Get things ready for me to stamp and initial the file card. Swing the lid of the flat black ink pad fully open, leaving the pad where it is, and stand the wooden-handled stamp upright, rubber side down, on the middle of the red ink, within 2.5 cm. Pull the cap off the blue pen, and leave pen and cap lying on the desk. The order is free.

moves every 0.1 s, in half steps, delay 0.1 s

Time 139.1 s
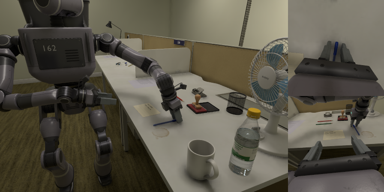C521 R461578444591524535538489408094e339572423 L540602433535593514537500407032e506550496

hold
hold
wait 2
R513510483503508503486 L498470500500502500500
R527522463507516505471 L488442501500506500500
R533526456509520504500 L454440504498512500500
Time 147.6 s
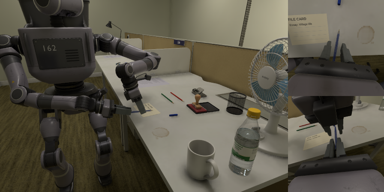C521 R482589433595526518519500402010e359570431 L498591435537593506518500402032e510542496

L500500500502500500468
hold
hold
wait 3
R500500498500500500530
hold
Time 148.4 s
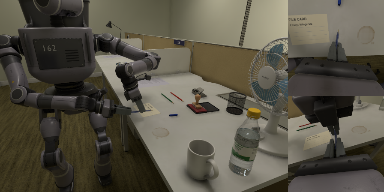C521 R482589433595526518519500402010e359570432 L498591435537593507518500402007e509542495

hold
R500500500
hold
hold
R489496498500500498504 L513500501
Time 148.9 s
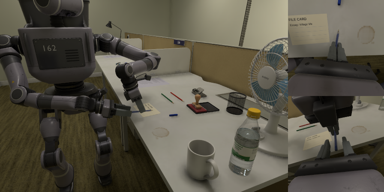C521 R482589433595526518519500402040e359570431 L498591435537593507518500402007e509542495

R468492495501500494500 L536500504
R446488490502500491506 L564500502498496500500
R433486486504498489500 L587502493498490500500
R427484488503498487506 L600504479500484500500
R426482488501498487500 L606508470500480500500
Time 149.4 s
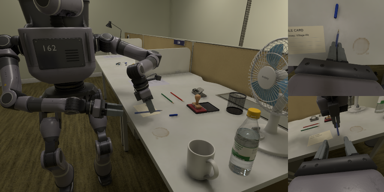C521 R471587431596520519519501402056e348574429 L512591434536593509523500403007e511540499

R430482489501498487504 L594522471500482498500
R438484489502498489500 L567548479500486498500
R456490494502498491500 L538556487
R479496497501498496500 L515542495
L502520498
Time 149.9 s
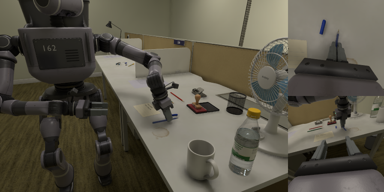C521 R455583428597510520521500402060e331579430 L530600429535593513534501406007e509541494

hold
R502500500 L500502498500498500500
L500502500
hold
hold
L500502500500500500525
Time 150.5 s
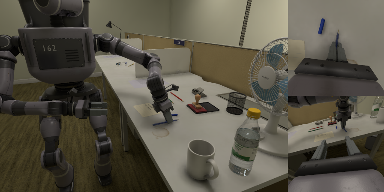C521 R455583428597510521521500402060e331579430 L530602429535593513535500406007e508542493

hold
hold
hold
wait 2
L500496498
L500464498
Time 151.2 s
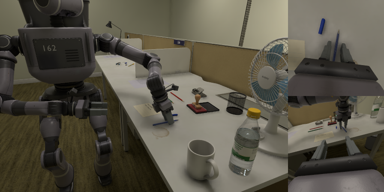C521 R455583428597510521521500402060e331579430 L530602429535593513535500406031e508542493

L498424498500500500516
L491396496
L482390492500500500528
L477396491
L478410493e505458485
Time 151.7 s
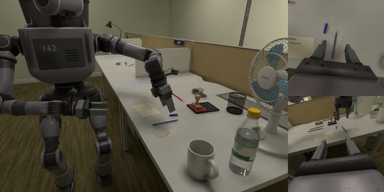C521 R456583428597510521521500402060e331579430 L527578427535593513535500406060e510535492

L487446495e504464491
L495478497e502482498
Le500494500
L500502500
hold
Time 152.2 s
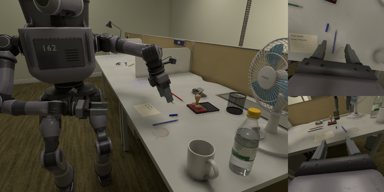C521 R456583428597510521521500402060e331579430 L525570427535593513535500406060e511530491

hold
hold
hold
hold
hold
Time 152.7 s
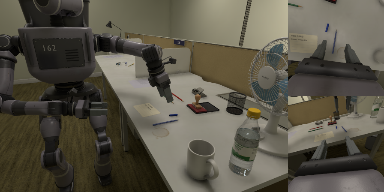C521 R456583428597510521521500402060e331579430 L525570427535593513535500406060e511530491

hold
hold
hold
hold
hold
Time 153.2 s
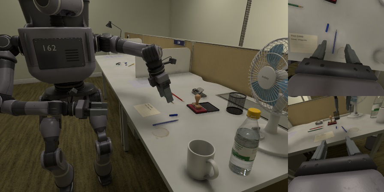C521 R456583428597510521521500402060e331579430 L525570427535593513535500406060e511530491

done
